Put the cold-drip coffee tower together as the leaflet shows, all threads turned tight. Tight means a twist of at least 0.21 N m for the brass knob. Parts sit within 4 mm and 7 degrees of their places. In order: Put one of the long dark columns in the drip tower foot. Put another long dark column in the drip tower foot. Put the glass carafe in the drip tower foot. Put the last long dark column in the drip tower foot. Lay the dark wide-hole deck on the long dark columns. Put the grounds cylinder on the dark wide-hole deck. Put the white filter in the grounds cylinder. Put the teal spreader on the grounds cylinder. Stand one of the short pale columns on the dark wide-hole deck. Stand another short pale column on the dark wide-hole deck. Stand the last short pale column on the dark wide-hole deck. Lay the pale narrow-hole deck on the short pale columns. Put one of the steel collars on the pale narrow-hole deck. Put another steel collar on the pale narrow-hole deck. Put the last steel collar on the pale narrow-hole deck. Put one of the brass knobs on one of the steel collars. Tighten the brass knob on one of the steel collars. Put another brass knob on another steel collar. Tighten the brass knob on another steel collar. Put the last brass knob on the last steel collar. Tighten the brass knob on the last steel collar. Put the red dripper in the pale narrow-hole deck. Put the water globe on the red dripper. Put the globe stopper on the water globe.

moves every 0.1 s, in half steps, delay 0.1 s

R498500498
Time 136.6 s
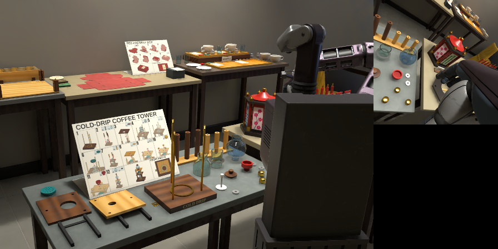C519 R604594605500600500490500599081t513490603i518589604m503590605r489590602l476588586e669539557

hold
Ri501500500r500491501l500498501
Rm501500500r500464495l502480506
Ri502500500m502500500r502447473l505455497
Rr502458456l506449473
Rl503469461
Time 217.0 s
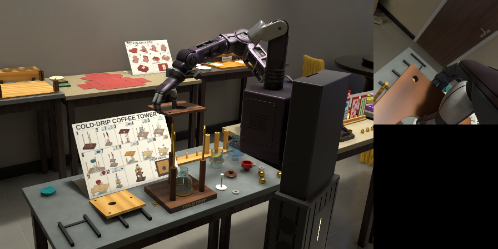C519 R488598588499600500418499443050t513506605i520568605m506568605r492533549l483532545e561542639

R505538503502502498500
R502538502
R502524498
hold
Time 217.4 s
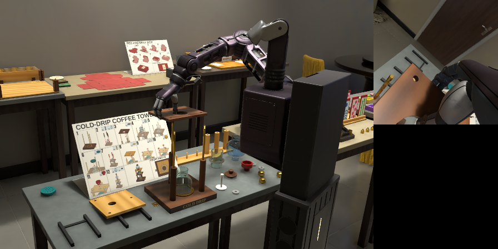C519 R489605589500600500418500443050t513506605i520568605m506568605r492533549l483532545e560544640

R502500498
hold
hold
R509506482504500501500e499480484
R517514469509500503500e496462468
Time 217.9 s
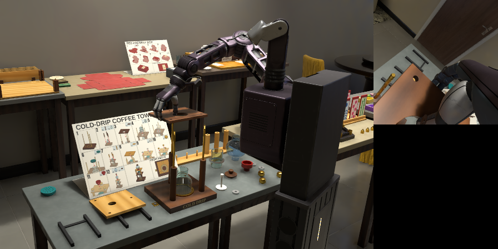C519 R489605589500600500418500443050t513506605i520568605m506568605r492533549l483532545e560543639

R520514462511500504500e496456458
R519512468509500503500e497462460
R513508481506500501500e498478476
Re498492490
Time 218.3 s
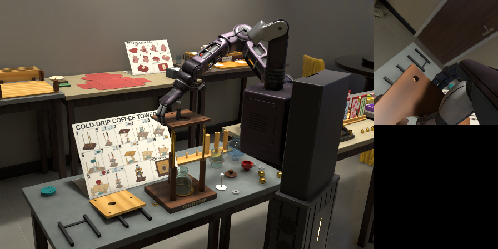C519 R493608583498600506418502443050t513506605i520568605m506568605r492533549l483532545e559535632

hold
R500498498
hold
hold
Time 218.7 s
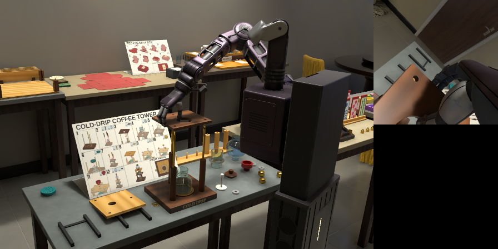C519 R493608583498600507418502443050t513506605i520568605m506568605r492533549l483532545e559535632

R500500498
R500504498
R499508496
R499510496
R499510496e495508505
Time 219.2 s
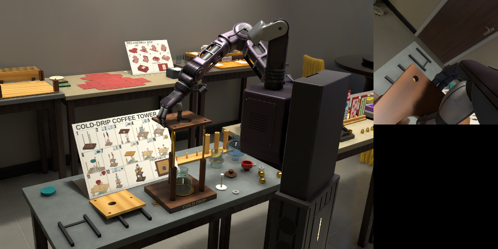C519 R493610583498600507418502443050t513506605i520568605m506568605r492533549l483532545e558536631

R502508498e496512509
R502508498e496512509
R500508498
R499508496
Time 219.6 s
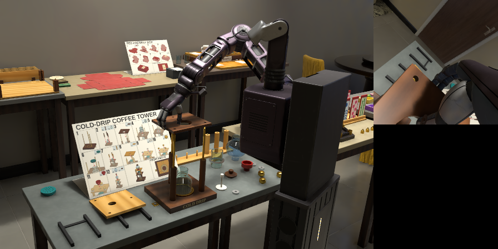C519 R493611583498600507418502443050t512506605i520568605m506568605r492533549l483532545e558538633

R499510496
R502510498
R502508498
R502508498e496512509
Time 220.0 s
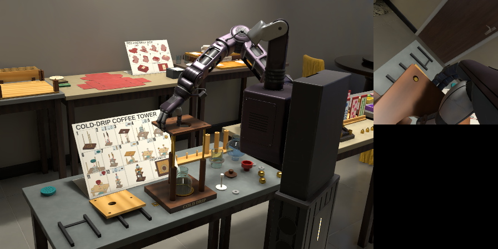C519 R493613582498600507418502443050t513506605i520568605m506568605r492533549l483532545e557538632

R502510498e494518513
R500510498e494518511
hold
R499494496
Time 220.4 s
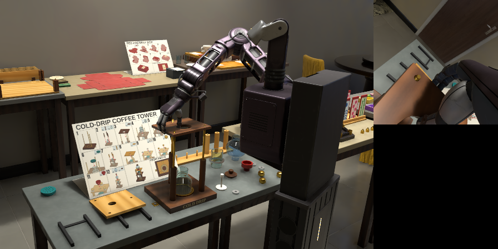C519 R493616583498600507418502443050t512506605i520568605m506568605r492533549l483532545e556541634

hold
hold
hold
hold
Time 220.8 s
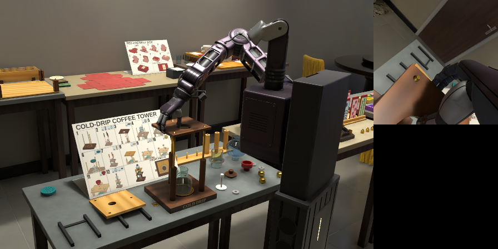C519 R493615582498600507418502443050t512506605i520568605m506568605r492533549l483532545e556541635

hold
R502510498
R502522498
R502534498e486528513
R499540496
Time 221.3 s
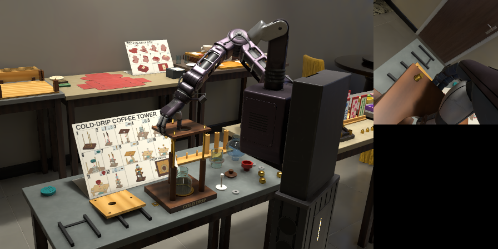C519 R493619582498600507418502443050t512506605i520568605m506568605r492533549l483532545e554544635

R500544498
R501544496500500500500e482542513
R501542496e486554523
R502544498e485552519
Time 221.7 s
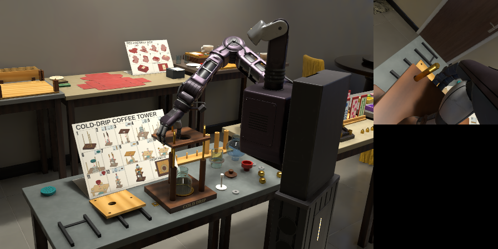C519 R493627582498600507418502443050t512506605i520568605m506568605r492533549l483532545e551549637

R502544498e486542511
R501544496e487538508
R499544496e487540506
R501544496e487538504
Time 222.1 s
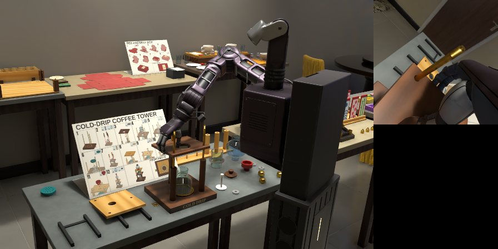C519 R493636582498600506418502443050t512506605i520568605m506568605r492533549l483532545e549559640

R502542498e489538504
R502538498e490534502
R502530498
R501520496
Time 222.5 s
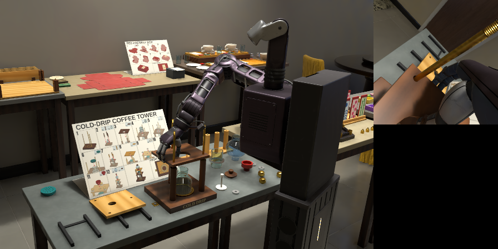C519 R493645582498600506418502443050t512506605i520568605m506568605r492533549l483532545e546568641

hold
hold
hold
R500500498
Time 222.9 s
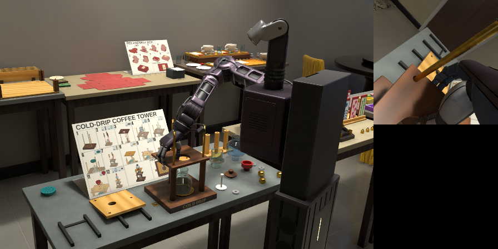C519 R493646582498600506418502443050t512506605i520568605m506568605r492533549l483532545e546570642

Rt497498500i500509500m501509500l499500500
Rt495485498i501513499m501512500
Rt495484497i500514499m501513500
Rt497486497i500507499m500507499
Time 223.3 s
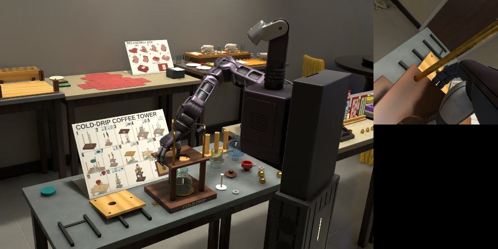C519 R493646582498600506418502443066t509498604i520577605m506577606r492533549l482532545e546570642

Rt499500500i499499501m498499500
Rt501508502i498495501m497496500
Rt501509502
Rt501507501m499498500
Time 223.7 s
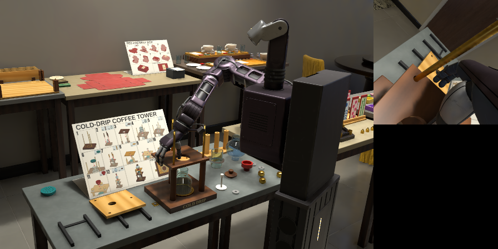C519 R493646582498600507418502443068t508497604i518578605m504578605r492533549l482532545e546569641

hold
hold
hold
R502482498
R502466498
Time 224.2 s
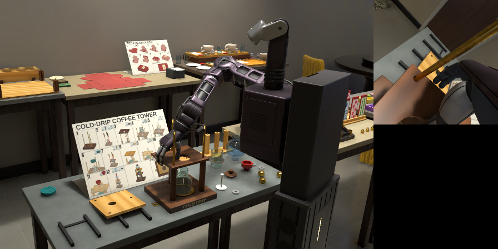C519 R493646582498600507418502443064t508501604i518577605m504577605r492533549l482532545e546569641

R502462498
R501468496
R499480496
hold
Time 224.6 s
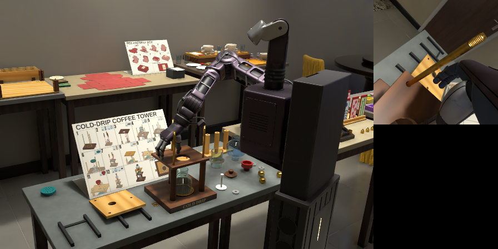C519 R493639582498600507418502443064t508501604i518577605m504577605r492533549l482532545e547563641

hold
hold
R504478501t504493500i502508500m502508500r500500504l501500503
R514458510l500501503
R540456529500498500500m501506500e553454523
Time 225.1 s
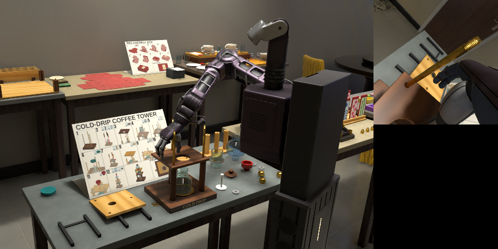C519 R493636583498600507418502443072t510497605i519582606m505581605r492533551l482532547e549559641

R568470551498496500500r500500502l500500501e578462541
R586488572498494498500r500500502l500500501
R595502585498494498500l501500502
R594512593498494498500e634526565
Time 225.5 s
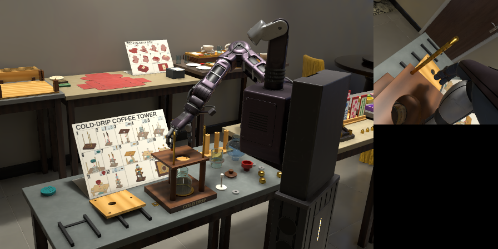C519 R507631594498600505419501441078t512494604i520585605m505585605r492533554l482532549e568554651

R589520598498492498500r500501501l500500501e648564567
R581528601497492496500e654592555
R578532606497492496500e648588532
R571536609499492496500
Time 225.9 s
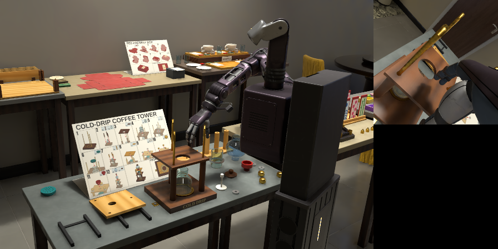C519 R525635614498600503422500437079t512494604i520585605m505585605r492534555l482532550e599569662

R563538613500492498500
R555542616500494498500
R549544615497494496500
R543550616497492496500
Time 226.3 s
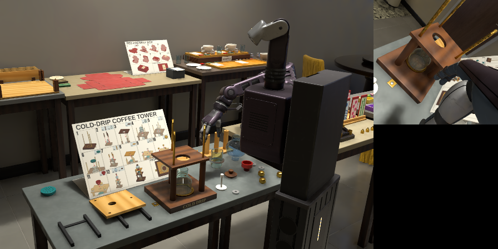C519 R537643637498600501425500434079t512494604i520585605m505585605r492534555l482532550e617580661

R535554614500492498500e510524498
R526556597e492520503
R518554576502496500500e481518506
R510552545
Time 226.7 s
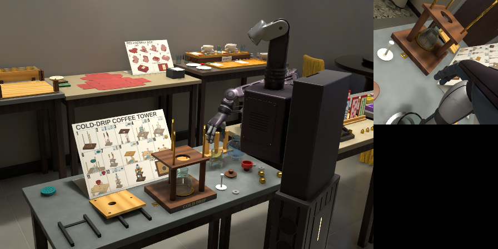C519 R544654659500600500428499431079t512494604i520585605m505585605r492534555l482532550e616584661

R504544520
R501526504
hold
hold
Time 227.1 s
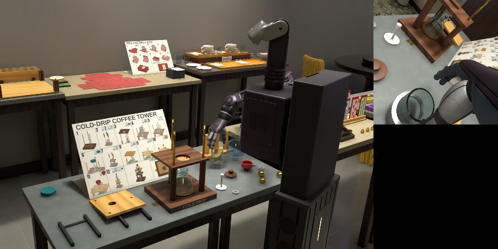C519 R545661663500600500429500430079t512494604i520585605m505585605r492534555l482532550e614587661

hold
hold
R499522496t500505500i500495500m500495500
R499544496
R499550496t500505500i500496500m500495500
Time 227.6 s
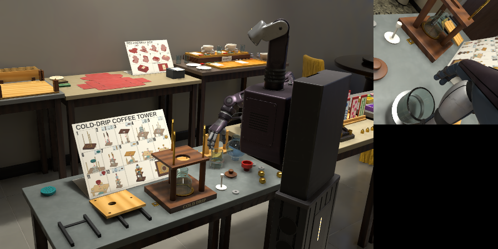C519 R545664663500600500429500430073t512496605i520582606m505582605r492534555l482532550e613589662

R497542496t500504500i500496500m500495500
R500524498500500500500t500505500i500496500m500495500
Ri500496500m500495500
Rt500504500i500496500m500495500
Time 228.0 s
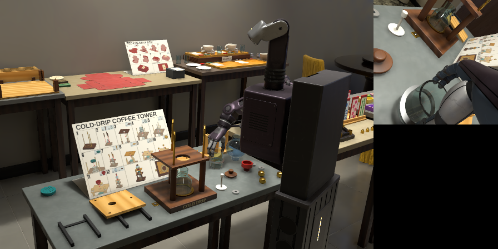C519 R545671663500600500429500430061t512502605i520577606m505576605r492534555l482532550e611591662

Rt500504500i500496500m500495500
Rt500504500i500496500m500495500
Rt500504500i500496500m500495500
Rt500501500i500496500m500500499
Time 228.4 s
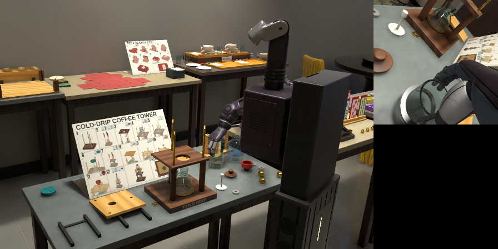C519 R545671663500600500429500430053t512506605i520572606m505571606r492534555l482532550e611591662

Rt500499500i500496500m500501500
Rt500504500i500499500m500498500
Rt501511500i500497500m500494500r500500498l500501498
Rt501517499i499495500m500492499l501500498
Ri499494499r500500497l501500498
Rt501516498i499492499m500491498l501501498
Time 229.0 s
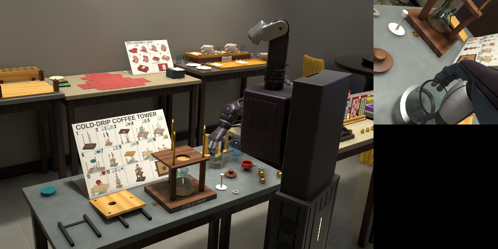C519 R545671663500600500429500430050t513507605i520570606m505570606r492534554l482533549e611591662

R497484496r500500498l501500498
R497458496r500500498l500500498
R494424489500498500500r500500498l500500498e520464498
R488396476e524454498
